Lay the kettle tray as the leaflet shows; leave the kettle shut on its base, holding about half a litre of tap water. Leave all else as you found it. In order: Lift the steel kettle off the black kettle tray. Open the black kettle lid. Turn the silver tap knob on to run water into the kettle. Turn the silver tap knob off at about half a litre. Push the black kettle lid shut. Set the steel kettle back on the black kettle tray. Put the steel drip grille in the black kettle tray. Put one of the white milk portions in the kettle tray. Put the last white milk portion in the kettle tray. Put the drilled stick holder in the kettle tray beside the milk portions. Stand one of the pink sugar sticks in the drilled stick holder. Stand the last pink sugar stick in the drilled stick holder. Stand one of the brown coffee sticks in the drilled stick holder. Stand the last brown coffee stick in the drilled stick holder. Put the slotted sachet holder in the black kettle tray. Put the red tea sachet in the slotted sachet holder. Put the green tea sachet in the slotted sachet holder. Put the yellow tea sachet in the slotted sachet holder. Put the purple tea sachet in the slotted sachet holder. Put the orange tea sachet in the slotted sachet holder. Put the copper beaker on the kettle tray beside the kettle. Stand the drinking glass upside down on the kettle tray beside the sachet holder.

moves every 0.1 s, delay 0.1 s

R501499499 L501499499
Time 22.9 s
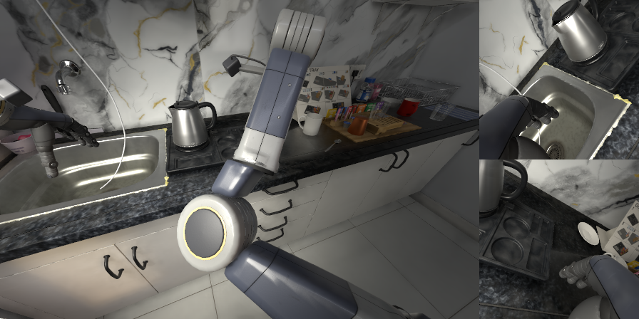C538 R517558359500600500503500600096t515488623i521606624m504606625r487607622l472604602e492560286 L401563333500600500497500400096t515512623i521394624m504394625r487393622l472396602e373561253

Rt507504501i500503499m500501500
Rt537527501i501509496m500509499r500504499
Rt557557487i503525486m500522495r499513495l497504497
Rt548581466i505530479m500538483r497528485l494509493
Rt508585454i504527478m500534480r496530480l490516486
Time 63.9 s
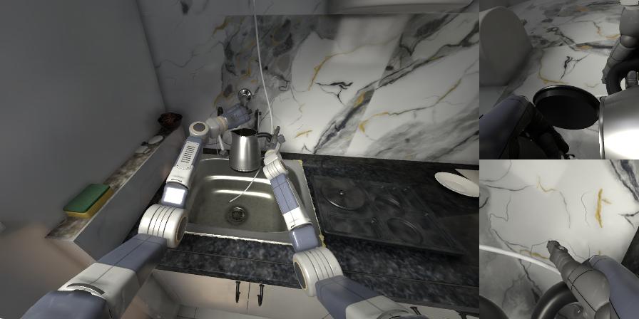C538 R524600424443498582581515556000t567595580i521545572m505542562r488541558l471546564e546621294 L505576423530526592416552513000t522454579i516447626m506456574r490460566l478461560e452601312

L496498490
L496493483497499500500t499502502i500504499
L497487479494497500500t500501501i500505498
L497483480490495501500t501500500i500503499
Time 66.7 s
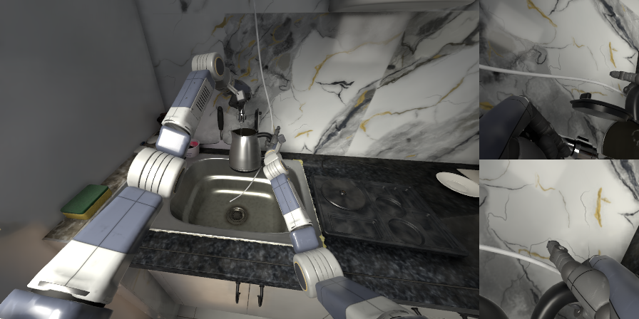C538 R524600422443498582581515556000t567595580i521545572m505542562r488541558l471546564e546621292 L498565415494590543425524438000t521456580i517453624m506456574r490460566l478461560e456564317

hold
hold
hold
hold
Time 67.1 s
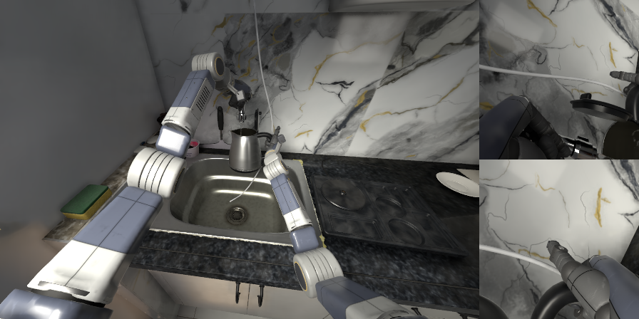C538 R524600422443498582581515556000t567595580i521545572m505542562r488541558l471546564e546621292 L498565415494590543425524438000t521456580i517453624m506456574r490460566l478461560e456563317

hold
hold
hold
hold
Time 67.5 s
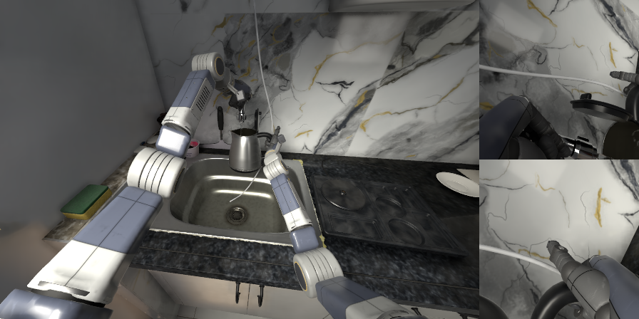C538 R524600422443498582581515556000t567595580i521545572m505542562r488541558l471546564e546621292 L498565415494590543425524438000t521456580i517453624m506456574r490460566l478461560e456563317

hold
hold
hold
hold
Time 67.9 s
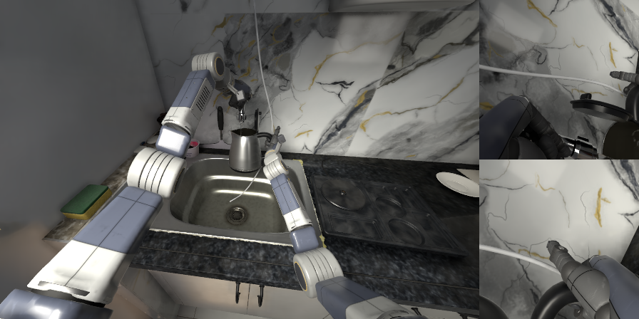C538 R524600422443498582581515556000t567595580i521545572m505542562r488541558l471546564e546621292 L498565415494590543425524438000t521456580i517453624m506456574r490460566l478461560e456563317

hold
hold
hold
hold
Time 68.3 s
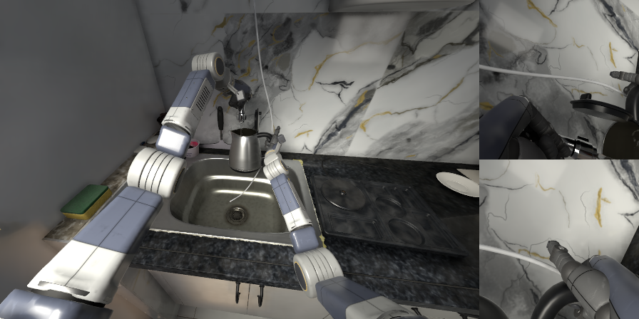C538 R524600422443498582581515556000t567595580i521545572m505542562r488541558l471546564e546621292 L498565415494590543425524438000t521456580i517453624m506456574r490460566l478461560e456563317

hold
hold
hold
hold
